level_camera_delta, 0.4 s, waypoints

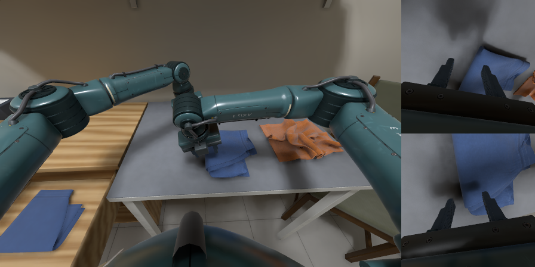R 19 358 314, 22 93 29, 96 -25 8, 53. L -23 347 453, 23 97 3, 96 -23 18, 54. Base. Head -3 41. Camera 606, 0 66 75, 100 0 0

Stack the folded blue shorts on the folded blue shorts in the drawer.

R499503501501503501500 L532517505503515499500 B500500500
